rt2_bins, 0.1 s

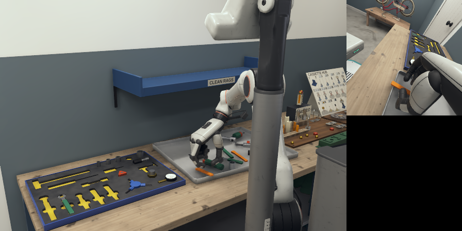R 501 -54 867, -19 3 -98, 1 100 3, 11, tips 24 43 154, 25 89 156, 9 62 105, -14 57 94, -30 55 85. Base. Camera -508 545 1436, 87 -39 -29, -41 -91 -1

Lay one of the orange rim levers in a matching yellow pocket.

0 130 129 126 128 129 130 235 128 128 128 128 131 129 128 128 130 128 128 129 128 128 129 128 128 128
